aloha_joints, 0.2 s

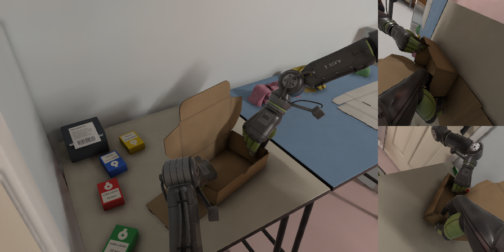R joints 108 17 -133 79 -20 36 96, 521 -11 40, 15 3 -99, -15 99 0, 3, tips 16 35 123, 16 60 123, 7 45 65, -10 42 57, -22 41 52. L joints 33 38 -25 100 65 -71 -62, 533 200 6, 45 8 -89, -14 99 1, 0, tips 11 -33 109, 20 -46 105, 7 -46 63, -10 -43 55, -22 -42 51. Torso joints 284. Base. Camera 70 495 616, 69 -42 -59, -54 -84 -3
[0.577, 0.663, -0.445, 1.744, 1.134, -1.241, -1.088, 0.00, 0.011, -0.033, 0.109, 0.020, -0.046, 0.105, 0.007, -0.046, 0.063, -0.010, -0.043, 0.055, -0.022, -0.042, 0.051, 1.887, 0.290, -2.315, 1.376, -0.343, 0.627, 1.678, 0.03, 0.016, 0.035, 0.123, 0.016, 0.060, 0.123, 0.007, 0.045, 0.065, -0.010, 0.042, 0.057, -0.022, 0.041, 0.052, 0.284, 0.000, 0.000, 0.000]

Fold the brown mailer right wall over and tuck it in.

[0.576, 0.658, -0.447, 1.728, 1.144, -1.241, -1.097, 0.00, 0.020, -0.055, 0.094, 0.023, -0.034, 0.096, 0.006, -0.045, 0.063, -0.010, -0.043, 0.055, -0.021, -0.041, 0.051, 1.877, 0.286, -2.316, 1.369, -0.345, 0.623, 1.674, 0.00, 0.019, 0.061, 0.111, 0.020, 0.038, 0.114, 0.007, 0.045, 0.063, -0.010, 0.043, 0.057, -0.021, 0.041, 0.052, 0.284, 0.000, 0.000, 0.000]
